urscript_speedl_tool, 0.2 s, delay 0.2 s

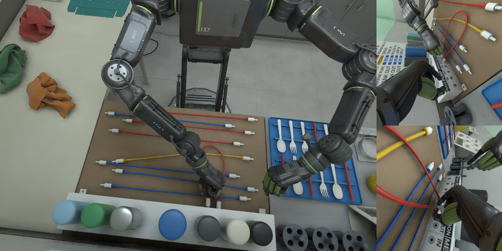R 100 768 69, -13 75 -65, 98 1 -19, 11, tips 15 29 124, 15 66 125, 6 43 74, -10 40 66, -21 39 59. L 296 685 67, -7 79 -62, 99 1 -10, 9, tips 16 -30 124, 15 -65 126, 6 -43 74, -10 -40 66, -21 -39 59. Base. Camera 810, 3 92 40, 100 -3 0

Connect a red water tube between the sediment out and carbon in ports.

speedl(in_tool([0.005, 0.003, 0.007, 0.00, -0.02, -0.03]), a=5) # right
rq_move(227) # right
set_thumb([0.000, 0.000, 0.000]) # right
set_index([0.000, 0.000, 0.000]) # right
set_middle([0.000, 0.000, 0.000]) # right
set_ring([0.000, 0.000, 0.000]) # right
set_little([0.000, 0.000, 0.000]) # right
speedl(in_tool([0.000, 0.000, 0.000, 0.00, 0.00, 0.00]), a=5) # left
rq_move(230) # left
set_thumb([0.000, 0.000, 0.000]) # left
set_index([0.000, 0.000, 0.000]) # left
set_middle([0.000, 0.000, 0.000]) # left
set_ring([0.000, 0.000, 0.000]) # left
set_little([0.000, 0.000, 0.000]) # left
set_base([0.000, 0.000, 0.00])
